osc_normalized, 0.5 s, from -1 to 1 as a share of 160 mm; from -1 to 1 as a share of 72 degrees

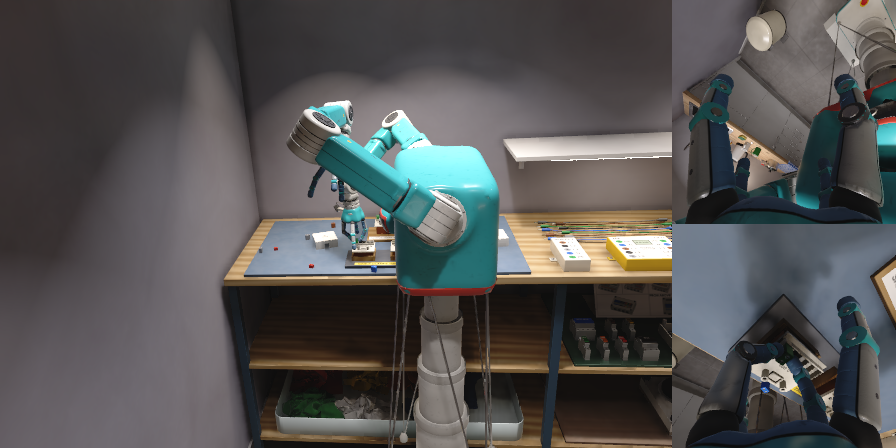R 281 -416 86, -7 1 -100, -100 -1 7, 9, tips 0 -10 121, 75 0 122, 0 13 123, -76 0 122. L 271 60 426, 1 50 -87, -1 -87 -50, 126, tips 0 73 123, 73 0 123, 0 -73 123, -73 0 123. Base. Camera 98 1368 864, 13 -92 -37, -99 -11 -7

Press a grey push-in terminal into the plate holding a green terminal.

[0.026, -0.019, 0.093, 0.001, 0.001, -0.017, 0.78, 0.000, -0.016, 0.006, 0.049, 0.000, -0.022, 0.000, 0.021, 0.003, -0.051, 0.000, -0.024, 0.000, 0.000, 0.000, 0.000, 0.000, 0.000, -1.00, 0.000, 0.000, 0.000, 0.000, 0.000, 0.000, 0.000, 0.000, 0.000, 0.000, 0.000, 0.000, 0.000, 0.000, 0.000]
